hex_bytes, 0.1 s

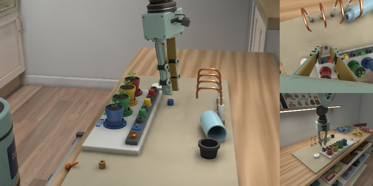R 95 473 1245, 12 99 -7, -53 0 -85, 33. Base. Camera 1412, 0 37 93, 100 1 0

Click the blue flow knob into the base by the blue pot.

7F580184C800800800D02800800800
